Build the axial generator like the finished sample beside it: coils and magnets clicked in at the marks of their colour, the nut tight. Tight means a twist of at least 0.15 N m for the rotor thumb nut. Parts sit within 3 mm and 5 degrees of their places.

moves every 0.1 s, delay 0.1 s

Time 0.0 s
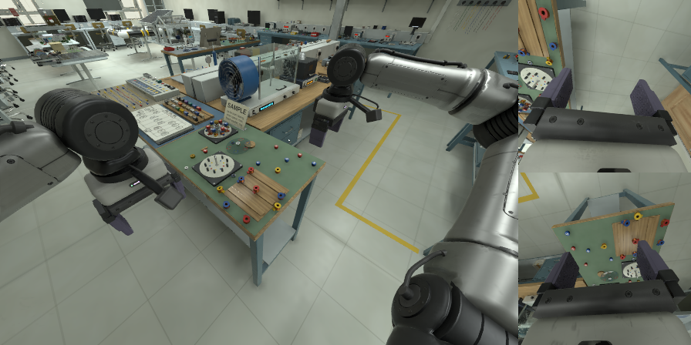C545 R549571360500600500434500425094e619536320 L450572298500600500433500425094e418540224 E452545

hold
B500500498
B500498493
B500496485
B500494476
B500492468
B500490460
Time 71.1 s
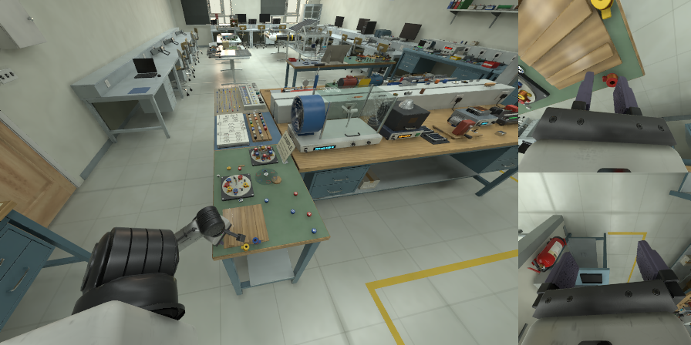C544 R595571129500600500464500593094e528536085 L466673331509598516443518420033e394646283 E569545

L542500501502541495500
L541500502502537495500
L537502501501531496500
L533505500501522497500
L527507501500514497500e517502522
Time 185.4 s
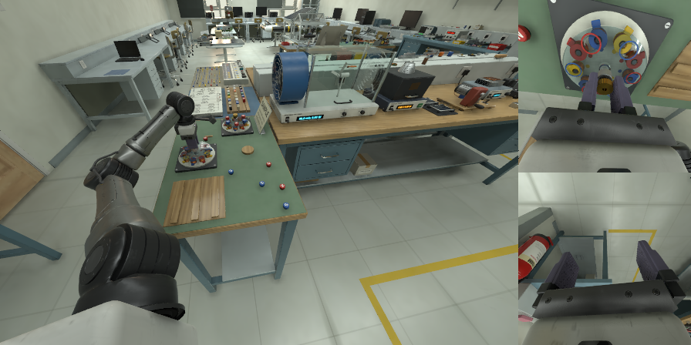C544 R595571129500600500464500593094e528537084 L430611405500600500507500400023e390595340 E569545

L500499500500559500500e501501501
L500500500500559500500
L500500500500559500500
L500500500500559500500
L500500500500559500500e501501501
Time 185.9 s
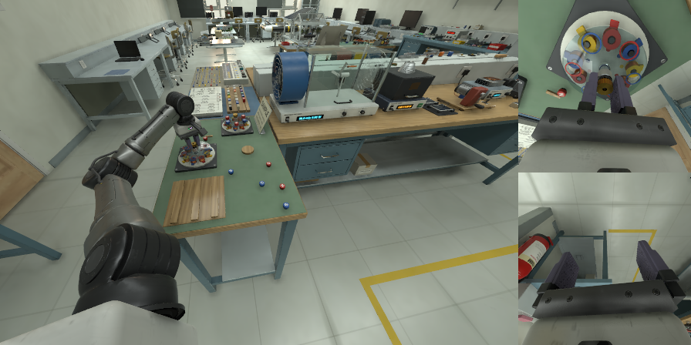C544 R595571129500600500464500593094e528537084 L430611405500600500418500443023e389594340 E569545

L500500500500559500500
L500500500500559500500
L500500500500559500500e501502500
L500500500500559500500
L500500500500559500500
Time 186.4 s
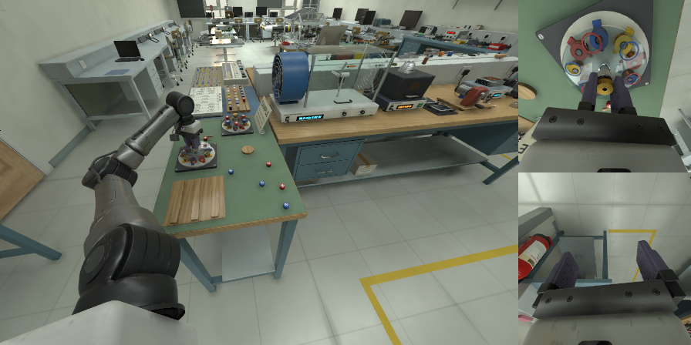C544 R595571129500600500464500593094e528537085 L430611405500600500409500542023e389594340 E569545

L500500500500559500500
L500500500500559500500e502503501
L500500500500559500500
L500500500500559500500
L500500500500559500500
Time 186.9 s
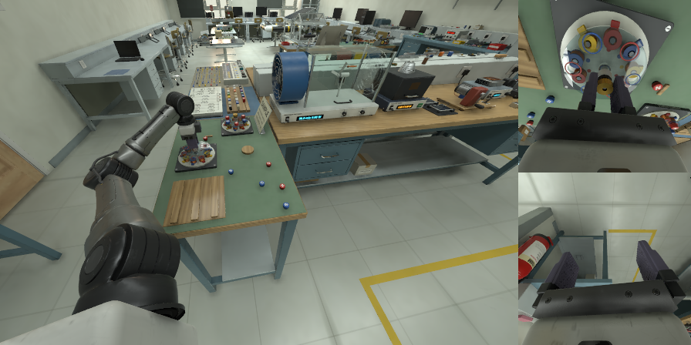C544 R595571129500600500464500593094e528537085 L430611405500600500490500599023e390595340 E569545

L500500500500559500500e501502500
L500500500500559500500
L500500500500559500500
L500500500500559500500e500500500
L500500500500559500500
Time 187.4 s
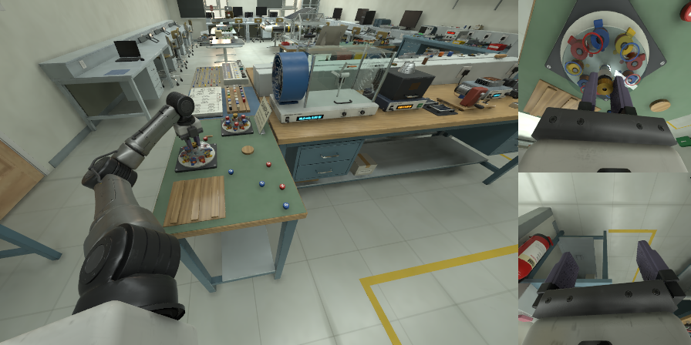C544 R595571129500600500464500593094e528537084 L430611405500600500580500560023e389594340 E569545

L500500501500559500500
L500500501500558500500
L500500501500550500500
L500500501500540500500
L500500501500523500500
